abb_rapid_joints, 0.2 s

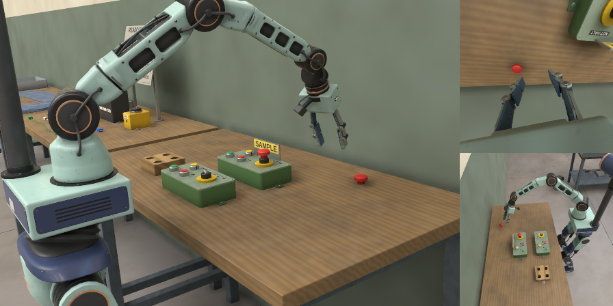R joints 19 50 18 72 -2 37 -28, 750 -44 139, 41 16 -90, -34 94 1, 62. Torso joints 417. Base. Camera -275 -1117 522, 51 82 -27, 84 -54 -7
MoveAbsJ [18.8,50.5,18.5,71.7,-2.2,36.7,-28.1], vmax, fine, tool0;
g_MoveTo 62.3;
Set_torso [416.9];
Set_base [0.0,0.0,0.0];

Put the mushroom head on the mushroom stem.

MoveAbsJ [13.7,55.7,10.6,62.2,-2.2,36.6,-15.6], vmax, fine, tool0;
Set_base [-0.2,0.0,0.0];
